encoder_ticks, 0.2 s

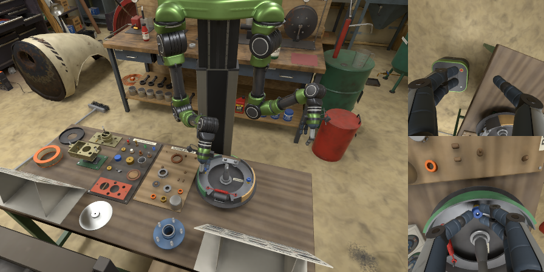R joints -29 4 116 -25 -90 -144, 472 -52 99, -3 1 -100, -97 24 3, 9, tips 0 -13 145, 12 13 146, -12 12 146. L joints 57 -5 139 34 -106 142, 306 453 169, 1 -1 -100, 100 0 1, 61, tips 0 40 145, 12 -39 147, -12 -39 147. Torso joints 625. Base. Camera 1207 -6 998, -73 -5 -68, -5 100 -1
1715,2089,3373,1762,1023,414,9,0,-13,145,12,13,146,-12,12,146,2695,1994,3629,2440,841,3661,61,0,40,145,12,-39,147,-12,-39,147,625,0,0,2048

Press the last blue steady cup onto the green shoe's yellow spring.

1717,2099,3388,1763,1003,402,14,0,-15,145,12,17,146,-12,16,146,2694,1993,3628,2440,842,3661,62,0,40,146,12,-39,147,-12,-40,147,626,0,0,2048
